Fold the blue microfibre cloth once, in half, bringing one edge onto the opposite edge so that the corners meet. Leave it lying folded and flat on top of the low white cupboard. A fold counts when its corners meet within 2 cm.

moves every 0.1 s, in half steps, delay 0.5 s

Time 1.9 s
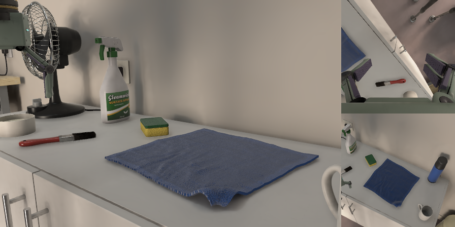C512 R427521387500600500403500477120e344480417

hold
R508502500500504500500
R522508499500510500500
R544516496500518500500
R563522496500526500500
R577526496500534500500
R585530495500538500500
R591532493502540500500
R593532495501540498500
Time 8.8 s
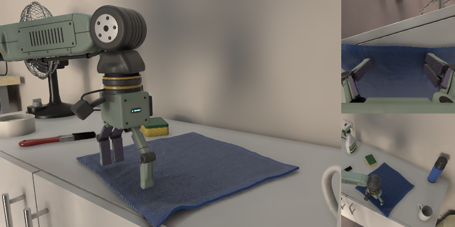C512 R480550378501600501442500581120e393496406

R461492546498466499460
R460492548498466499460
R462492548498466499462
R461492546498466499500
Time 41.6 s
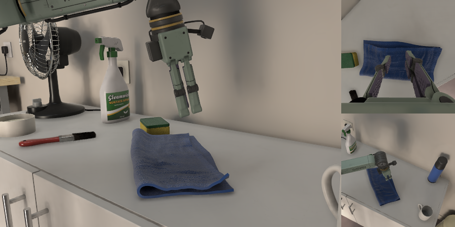C512 R505526409523597512522507403036e402485396

hold
hold
hold
hold
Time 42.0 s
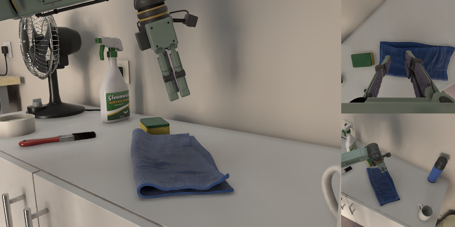C512 R502521420526595515521509403036e398484398

hold
R504504489498494500500
R506508474497488503500
R510514457495482503500
R514518445493478506500
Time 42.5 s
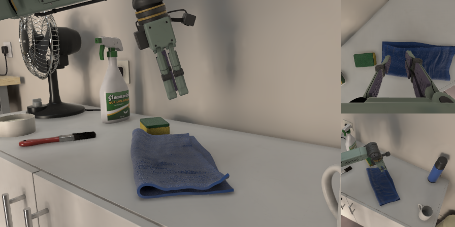C512 R501521421526595515521510403036e398484399

R517524430489472507500
R519528422490468509500
R520530417490466509500
R519528415490466509500
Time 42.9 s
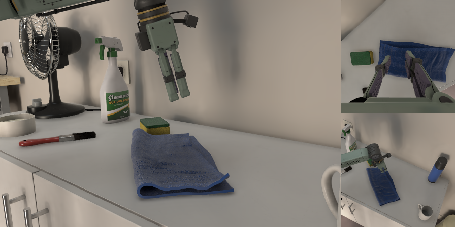C512 R502523416524596515528508404036e400484397

R518526418490466509500
R519528415488466509500
R520528417488464509500
R520530419489466507500
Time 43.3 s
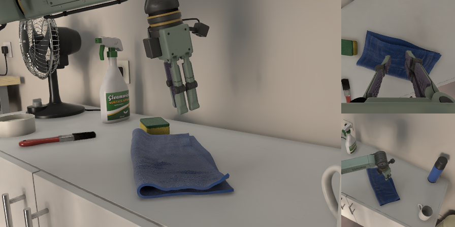C512 R506528401516598513547504412036e408485390

R520538428491470506500
R522550433493476506500
R523558456495486503500
R521560475
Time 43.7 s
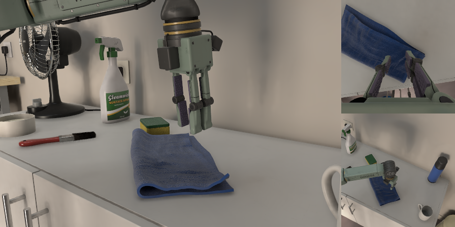C512 R510534384507599507568501426036e416488380

R516550490
R510534491
R507518496
R503512497
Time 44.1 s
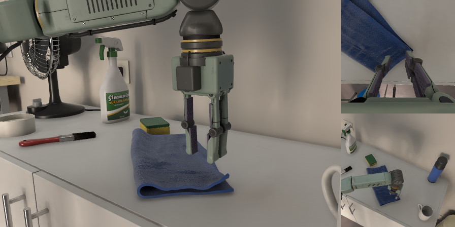C512 R514543370502600503579500439036e423493371

R500508500
R499508502500500500491
R497504503
R495502503500500500490
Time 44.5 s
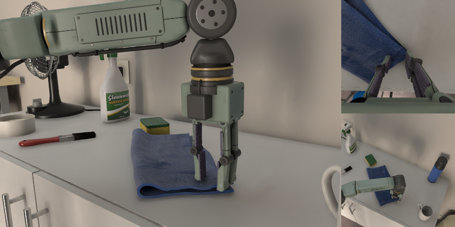C512 R516551369502600503579500439036e425498368

R493502506500500500490
R493502506500500500490
R493502506
R493500506500500500497
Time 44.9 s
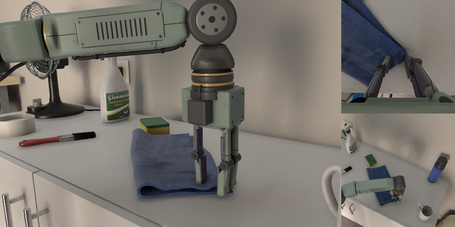C512 R516552369502600503579500439029e425498369

hold
R499500502500500500508
R503500497
R505500497500500500516
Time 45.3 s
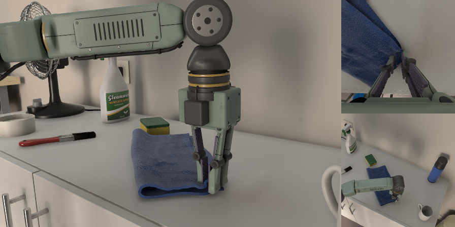C512 R515552370502600503579500439015e423498372

R507502494
R507502494500500500512
R509502494
R507502494
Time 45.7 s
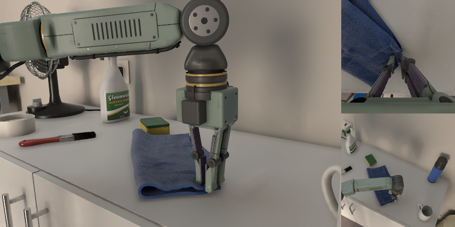C512 R515552370502600503579500439017e423498372

R503502497
hold
hold
R502486500
